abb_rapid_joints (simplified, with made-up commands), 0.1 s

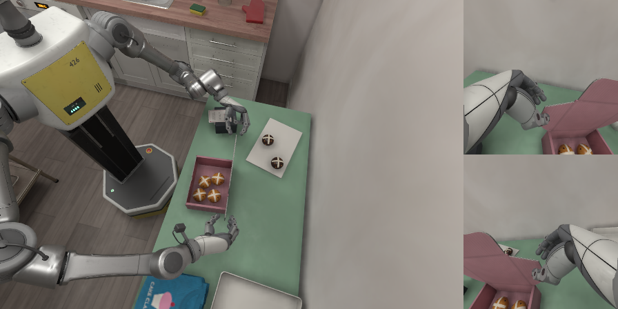R joints 80 48 -106 70 14 24 139, 771 -71 215, -22 75 -62, 96 28 0, 30, tips 15 27 134, 25 74 135, 6 72 135, -11 73 131. L joints 11 35 -12 129 21 -68 87, 624 254 216, 42 -66 -63, -84 -54 0, 28, tips 15 -28 134, 26 -72 136, 7 -73 135, -11 -43 71. Torso joints 803. Base. Camera 829 -201 976, -19 41 -89, 85 52 6
T_ROB_R: MoveAbsJ [80.0,47.7,-105.9,70.1,13.9,24.5,139.3], v10, fine, tool0;
T_ROB_R: g_MoveTo 29.8;
T_ROB_R: Set_thumb [14.7,27.0,133.9];
T_ROB_R: Set_index [24.7,73.7,135.2];
T_ROB_R: Set_middle [6.3,72.2,135.3];
T_ROB_R: Set_ring [-11.2,72.9,131.4];
T_ROB_L: MoveAbsJ [11.1,34.8,-11.6,129.0,21.2,-68.3,87.3], v10, fine, tool0;
T_ROB_L: g_MoveTo 27.9;
T_ROB_L: Set_thumb [14.9,-28.0,134.1];
T_ROB_L: Set_index [25.6,-71.6,135.6];
T_ROB_L: Set_middle [6.7,-72.7,135.2];
T_ROB_L: Set_ring [-10.7,-43.4,71.5];
Set_torso [803.1];
Set_base [0.0,0.0,0.0];

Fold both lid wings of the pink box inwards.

T_ROB_R: MoveAbsJ [79.3,47.2,-105.3,70.6,13.9,23.3,138.8], v60, fine, tool0;
T_ROB_R: g_MoveTo 23.1;
T_ROB_R: Set_thumb [15.2,30.0,133.9];
T_ROB_R: Set_index [24.7,69.7,135.2];
T_ROB_R: Set_middle [6.3,67.1,135.3];
T_ROB_R: Set_ring [-11.1,67.9,131.4];
T_ROB_L: MoveAbsJ [11.5,33.5,-12.8,127.9,19.6,-67.8,87.2], v80, fine, tool0;
T_ROB_L: g_MoveTo 19.8;
T_ROB_L: Set_thumb [15.8,-31.7,134.1];
T_ROB_L: Set_index [25.6,-65.5,135.6];
T_ROB_L: Set_middle [6.7,-67.6,135.2];
T_ROB_L: Set_ring [-10.5,-43.4,71.7];
Set_base [-0.1,-0.3,0.0];
